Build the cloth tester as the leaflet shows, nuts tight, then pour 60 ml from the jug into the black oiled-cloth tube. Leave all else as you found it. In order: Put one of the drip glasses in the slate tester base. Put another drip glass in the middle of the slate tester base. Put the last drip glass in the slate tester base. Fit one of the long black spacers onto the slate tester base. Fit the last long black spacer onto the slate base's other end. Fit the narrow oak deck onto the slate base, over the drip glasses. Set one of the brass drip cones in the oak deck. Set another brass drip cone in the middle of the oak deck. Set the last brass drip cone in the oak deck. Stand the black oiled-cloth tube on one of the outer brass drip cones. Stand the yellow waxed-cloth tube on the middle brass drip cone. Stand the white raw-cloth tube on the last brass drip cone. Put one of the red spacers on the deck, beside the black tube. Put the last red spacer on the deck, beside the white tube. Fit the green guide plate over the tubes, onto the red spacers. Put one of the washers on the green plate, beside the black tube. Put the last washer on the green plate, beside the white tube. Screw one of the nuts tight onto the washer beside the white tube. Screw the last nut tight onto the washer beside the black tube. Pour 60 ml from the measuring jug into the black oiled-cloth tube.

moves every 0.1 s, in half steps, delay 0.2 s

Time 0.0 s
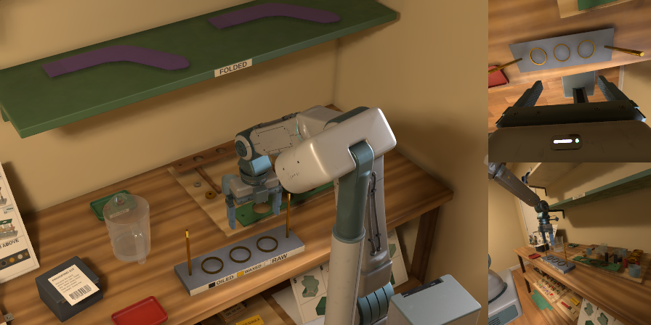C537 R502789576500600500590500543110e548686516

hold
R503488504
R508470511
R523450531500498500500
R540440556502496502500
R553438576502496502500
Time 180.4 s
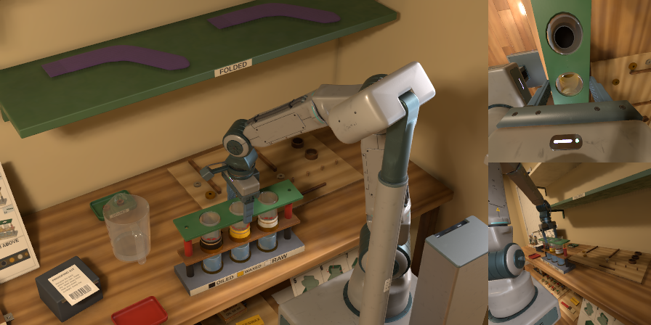C537 R492787582497600504452495588074e562686546

R500508500498500498500
R502510500
R500508500
hold
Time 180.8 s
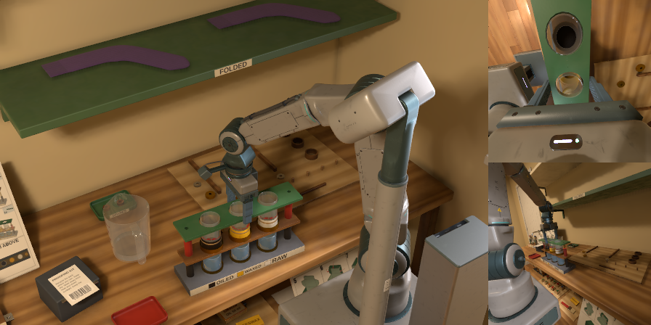C537 R493789582500600500452500588074e560686546

hold
hold
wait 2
R500504500507500503500
R500510500511500506500
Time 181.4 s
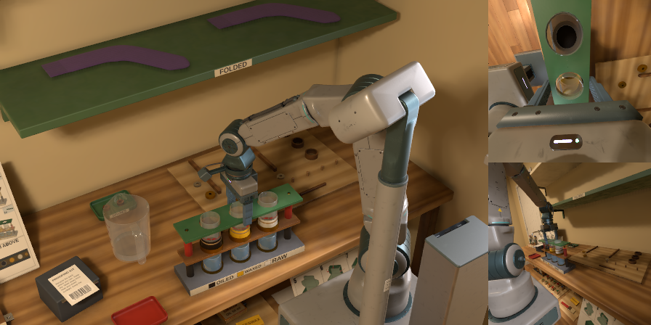C537 R493790582500600500452500588074e559686546

R502516498513500508500
R502516498511500506500
R502518498
R502520498500500500500
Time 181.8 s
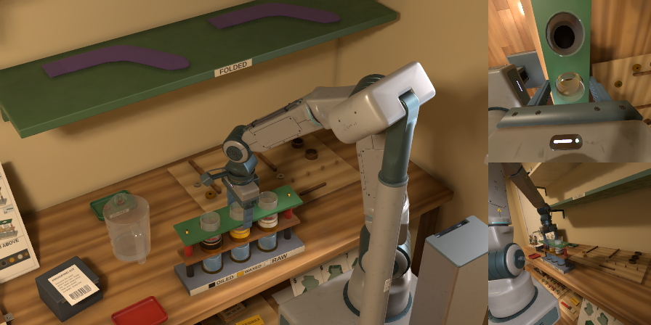C537 R492792582496600507453491588074e561686545

R502518498491500495500
R502512498487500492500
R502506500487500492500
R500504500491500495500e480504499
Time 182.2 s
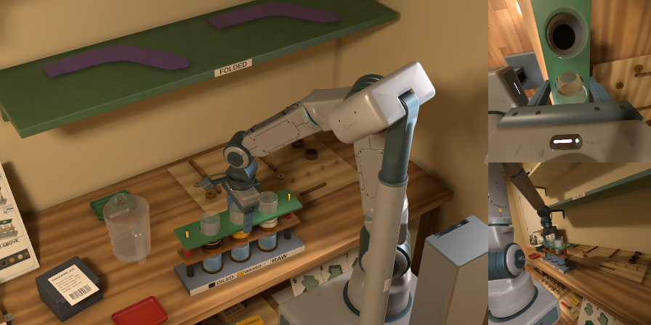C537 R492795582498600504452495588074e558687546

hold
hold
hold
hold
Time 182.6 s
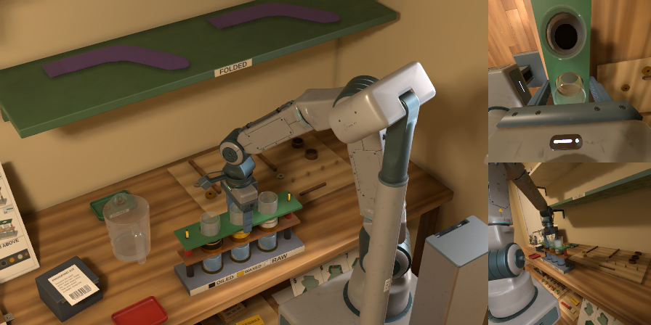C537 R492796582500600500452500588074e555687546

hold
R500500500
hold
hold
hold
R500500500500500500510
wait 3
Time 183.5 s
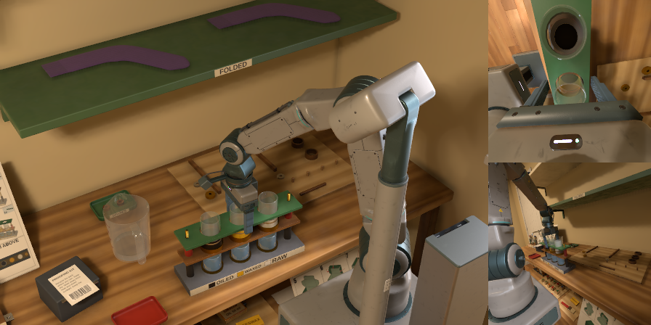C537 R492796582500600500452499588084e556687546

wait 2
R500482500
R500460502
R498430511
R493412521500502500500
R481416544500504500500
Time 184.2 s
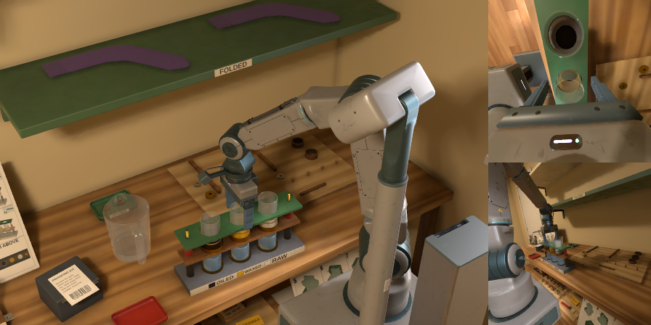C537 R492788582500600501452499588084e559686546

R472440565500506498500
R464480587500508498500
R459514596500510500460
R463548593500510500460
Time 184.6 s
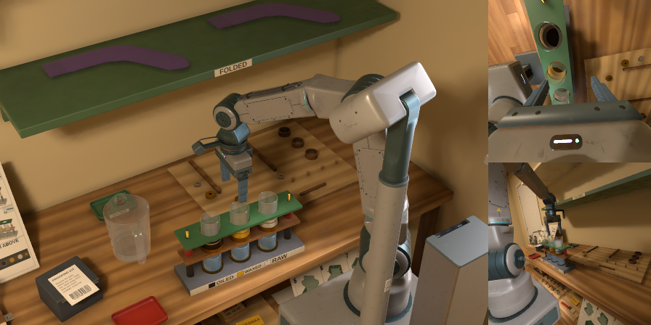C537 R487776594500600500456500590084e555687548

R467568585500508500470
R470582576500506500500
R470584574500506502500e420544544
R470582576500508502500
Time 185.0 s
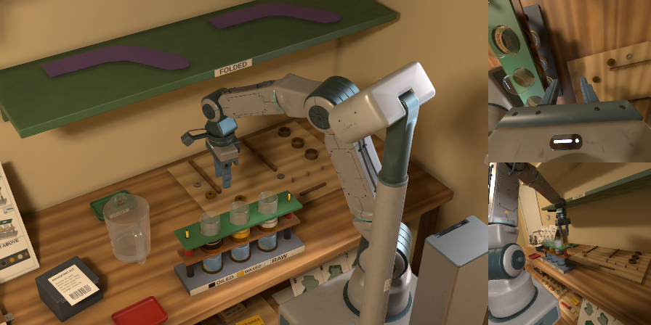C537 R480788612501600500461501592036e538694557

R469576580502508502500
R466568587502508500500
R465558591500508500500
R461552596500508500500
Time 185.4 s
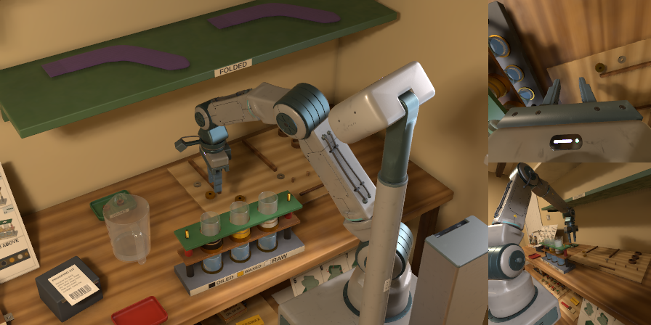C537 R474803628500600500466500594036e524705568

R462550598500510502500
R462548598500510502500
R461548596502510502500
R465548583502508502500e467590560
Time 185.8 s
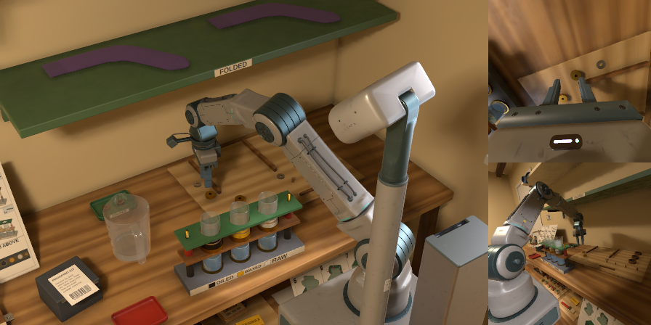C537 R466813647500600499472501596036e514721583

R472548565
R483540541500504500500
R491530522
R497516507
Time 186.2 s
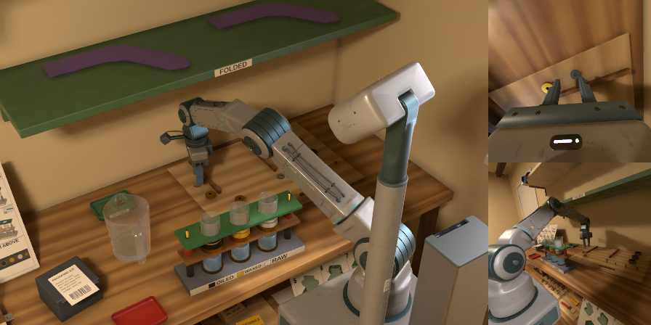C537 R460823661500600500476500597036e509737593

hold
R500500500
hold
hold
hold
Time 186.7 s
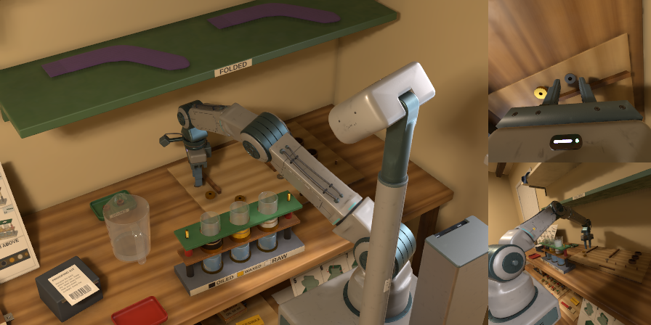C537 R460825662500600500477500597036e509739594

hold
R500510500
R498522502
R498526502
R498520502
hold
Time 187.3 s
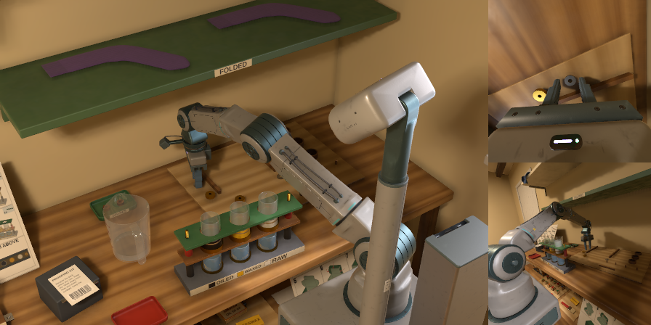C537 R460828662500600500477500597036e509740595

R500504500
R500502500500500500483
hold
hold
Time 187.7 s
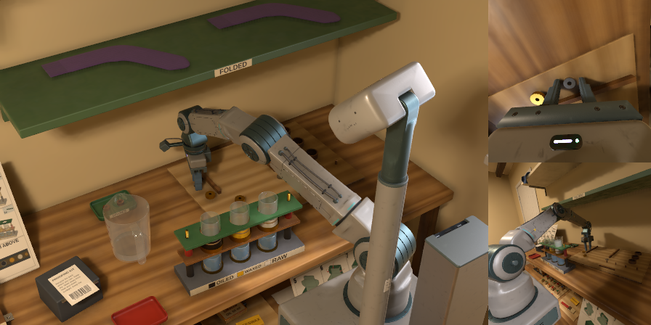C537 R459829662500600500477500597023e508742595

hold
R500502500500500500494
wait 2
R499482496
R500460488
R499440460
R498436429
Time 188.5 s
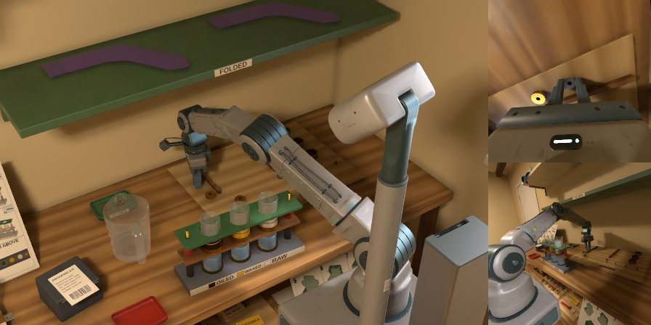C537 R459827662500600500477500597023e508741595

R496438405
R497442397e511420419
R499446395e514426416
R498446393
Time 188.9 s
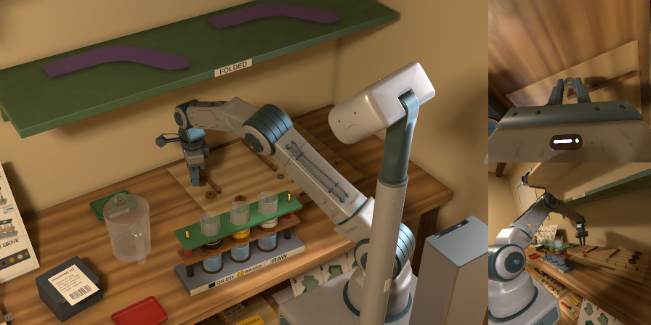C537 R459815647500600500477500597023e510728585

R498448393500502500500
R498448393
R498448393
R496448393
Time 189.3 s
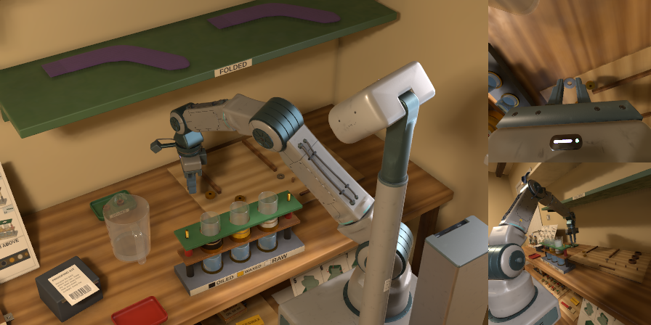C537 R459805626499600501478499597023e514713569

R496448393
R498450393
R498452391
R498454391500502498500e537470445
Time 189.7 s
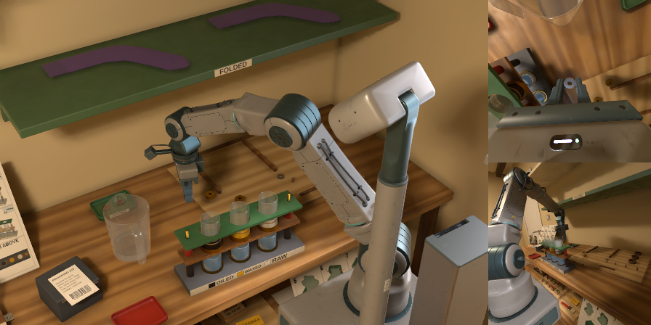C537 R458795604500600501478499597023e522703556

R498456389e538474449
R498462389e537478455
R499474397e533482464
R497488411498500500500
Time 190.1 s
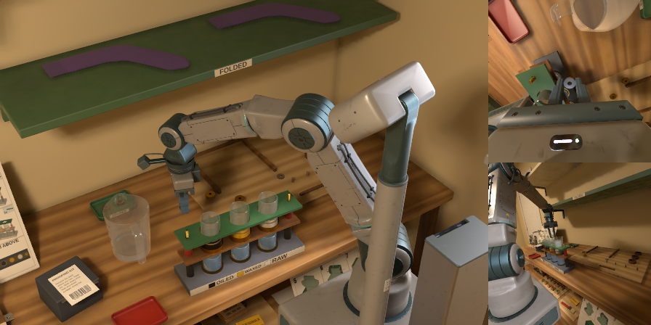C537 R458785579500600501479499598023e532696543

R497500434
R499506458
R501504480
R501502494
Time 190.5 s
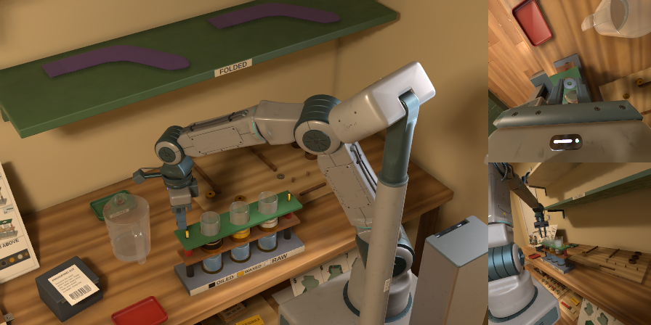C537 R457783566500600500479500598023e535694539

R500500500
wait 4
R502500502500502500500
R507502503
R511502504
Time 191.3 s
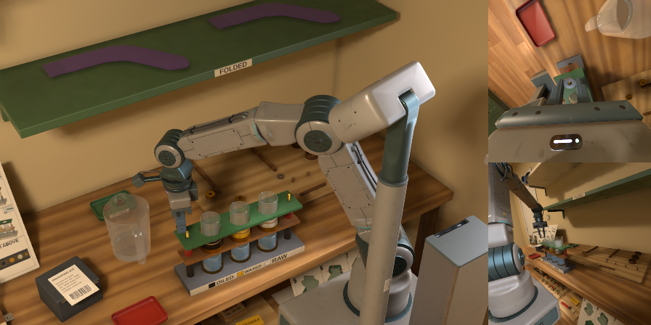C537 R457784564500600500479500598023e535694539

R513502504
R511502502
R511506502
R507508503
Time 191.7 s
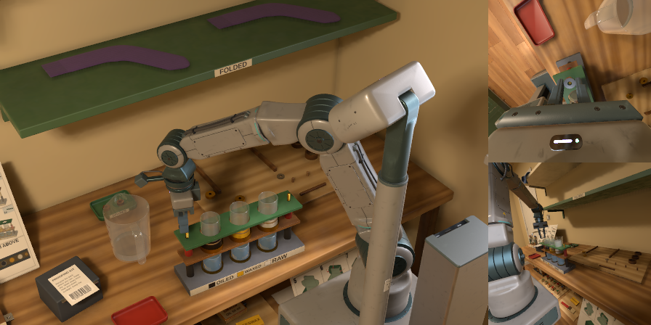C537 R459784565500600500479500598023e537693539

R504510501
R500512500
R500512500
R500512502
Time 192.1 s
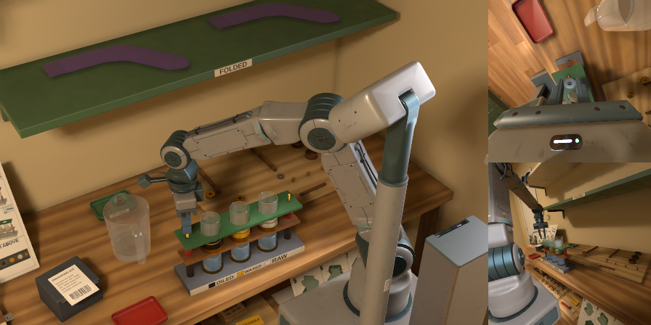C537 R461786565500600500479500598023e537693539

R500512502
R500512500
R500512500
R502512500
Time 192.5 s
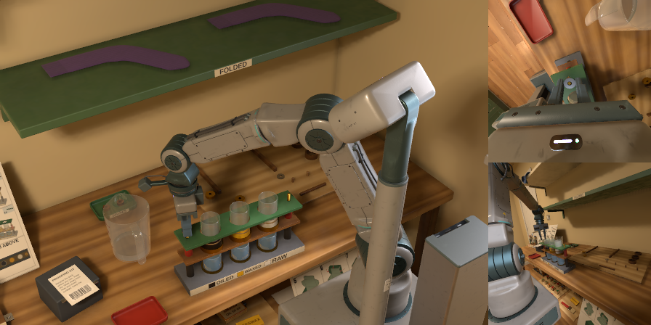C537 R461788565500600500479500598023e536693539

R502512500
R500510500
R500510500
R500510500
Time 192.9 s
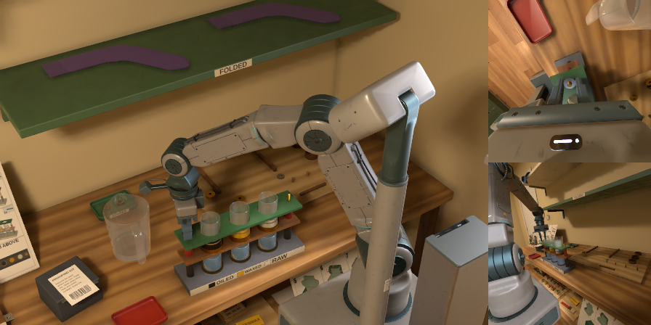C537 R461791565500600500479500598023e535694539

hold
hold
hold
R500500500500500500510
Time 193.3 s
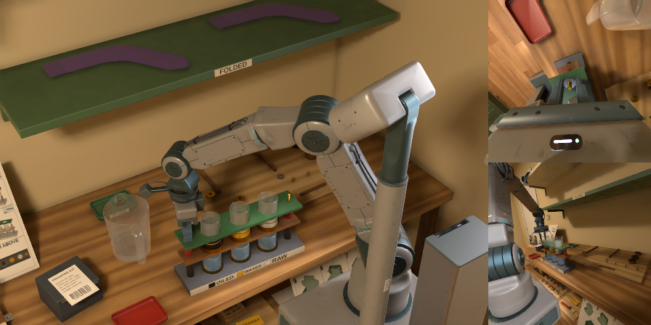C537 R461793565500600500479500598023e534694539

hold
hold
hold
hold
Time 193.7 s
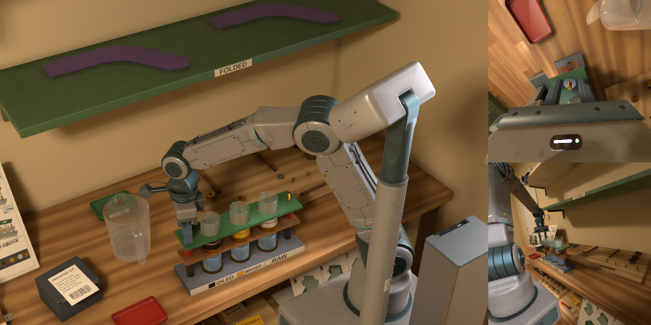C537 R460793565500600500479500598033e534694539

hold
R502480502
R505458505
R514436526500504500500
R528432548500508500500
R543446574500512500500
R553468588500514500500
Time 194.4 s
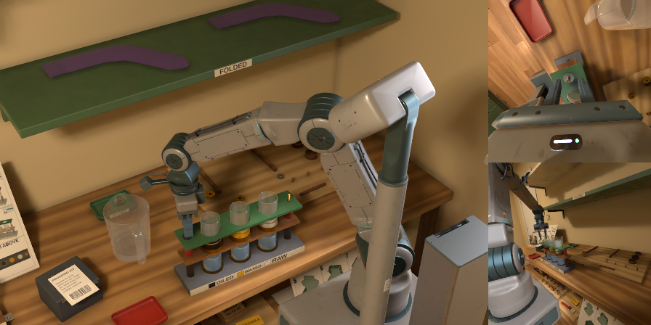C537 R462784568500600500481500598033e540692541

R557492598500514500500
R557510600500514500503e507498519
R557526596500514500500
R556536594502514500500
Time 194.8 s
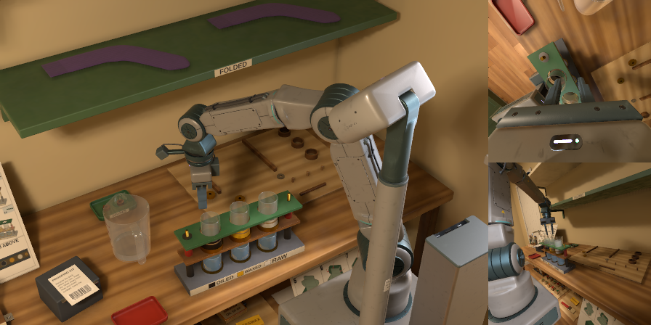C537 R471778583500600500489500599033e544690544

R556542592502514500500
R554544592500514500500
R554546590500514500500
R554548592500514500500
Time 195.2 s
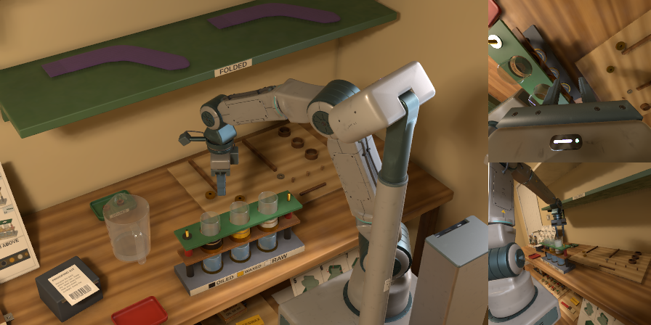C537 R482785602500600500499500600036e543691549

R554548590502514500500
R554548590502514500500e467526544
R554548590502514500500
R554548590500514500500
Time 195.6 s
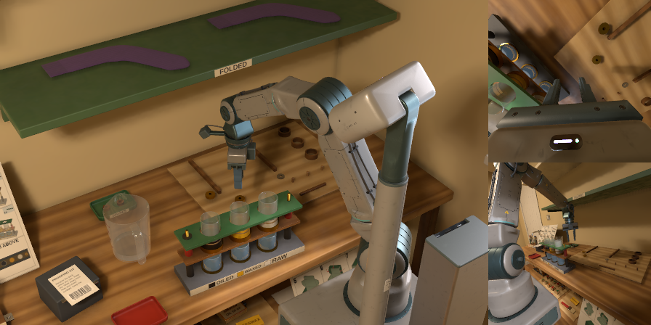C537 R494795623500600500510500600036e536696560

R554548590500514500500
R554548590500512500500
R553548588500512500500
R554548590502514500500
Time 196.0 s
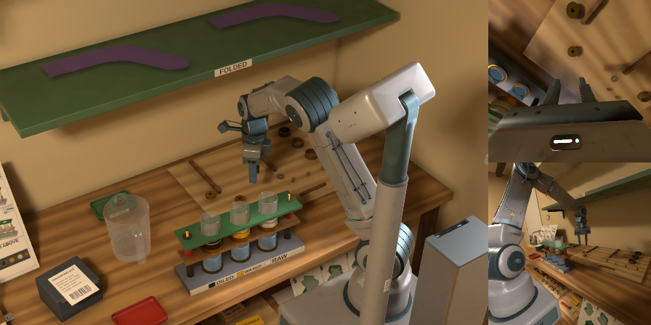C537 R505805641500600500519500598036e531702573

R554548590502514500500e486548571
R551548587502514500500
R545548578500512500500
R539546564500510500500
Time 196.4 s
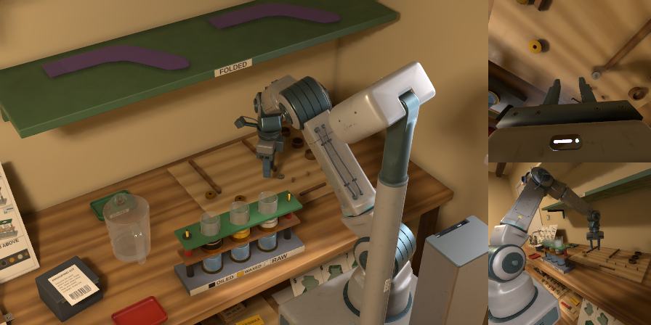C537 R514814657500600500527500596036e529709584

R525538542
R513528520
R503516506502502502500
hold
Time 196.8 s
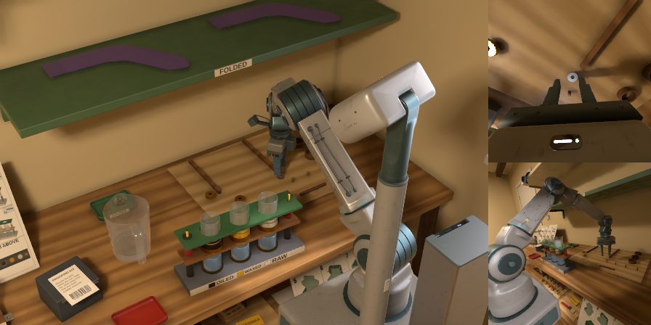C537 R522823670500600500534500594036e529718596

R500500500500500500500
hold
hold
hold
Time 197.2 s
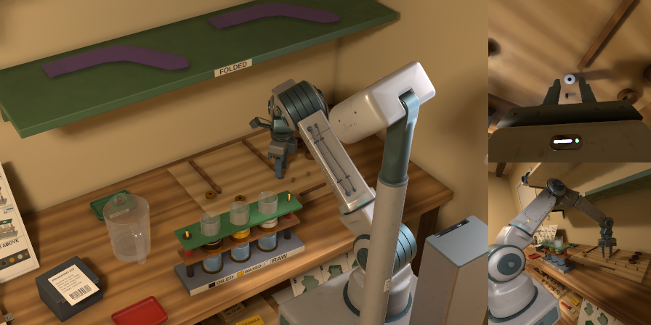C537 R523825671500600500534500594036e529719597

hold
R500512500
R500522500
R500526500
R500520500
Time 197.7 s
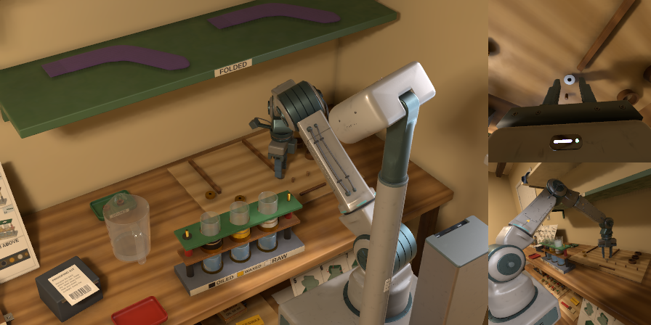C537 R523826671500600500534500594036e529720597

R502510500
hold
R500500500
R500500500500500500483
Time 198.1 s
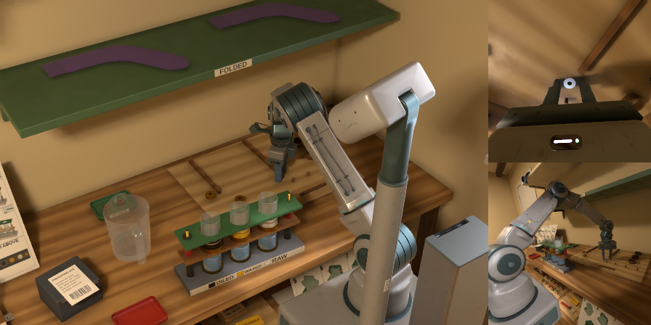C537 R523829671500600500534500594036e529721599

hold
hold
hold
R500500500500500500495
hold
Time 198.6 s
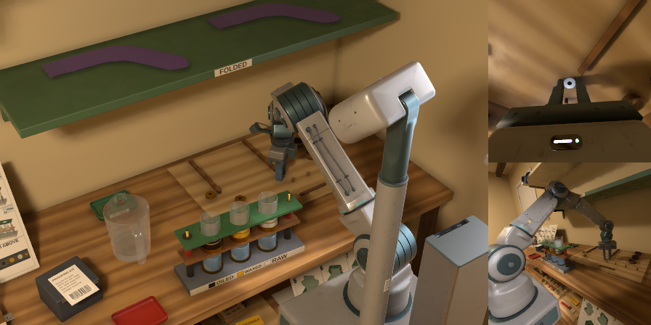C537 R523830671500600500534500594022e529721599

hold
R500478498
R498456490500498500500
R498432464500492500500e509452454
R500424437500486500500e513436433
R498422413500482500500
R498426405500480500500
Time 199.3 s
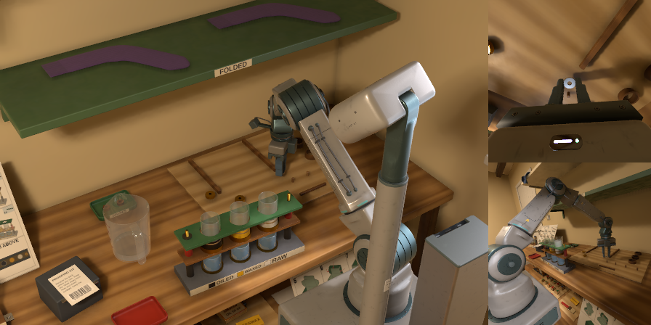C537 R523820667500600500531500595022e531713591

R498430401498480500500
R498430401498478498500
R497430399500478498500
R495432399500478500500
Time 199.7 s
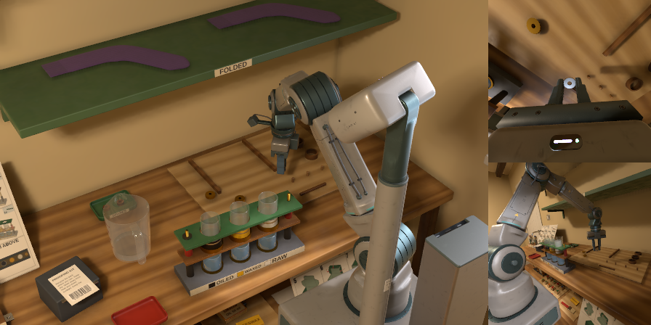C537 R522805648499600500518500598022e539698573

R497432397498478500500
R497434399498478498500
R497440395500478498500
R496448393500478500500
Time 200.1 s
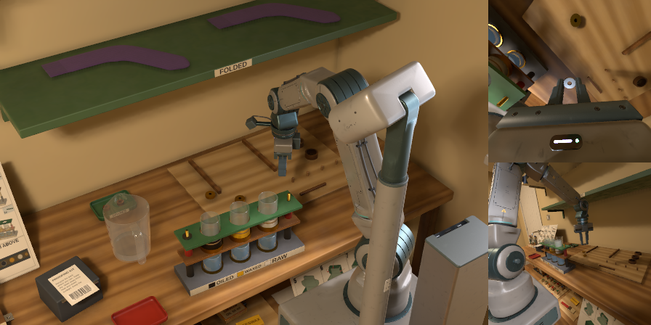C537 R522792627499600500502500600022e555688556

R497462397498478500500
R499480409498480500500
R497498432498486498500
R497508456500490500500
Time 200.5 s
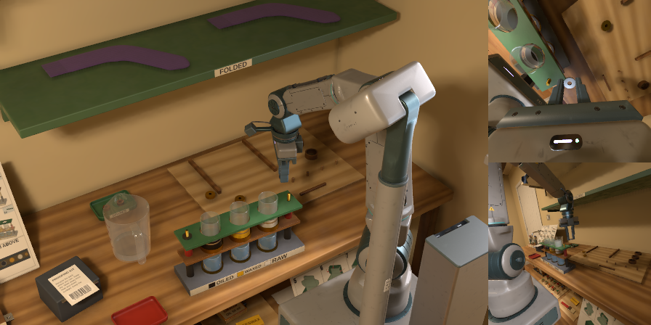C537 R521783607500600500487499599022e574685546

R499508480
hold
hold
hold
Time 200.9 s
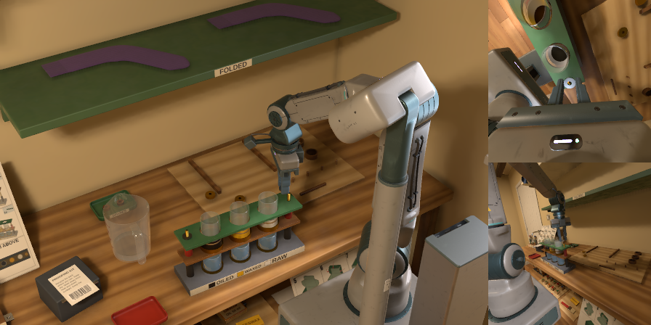C537 R521784599500600501481499598022e578685544

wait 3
R502502502
R506502501
R511504502
R511502502
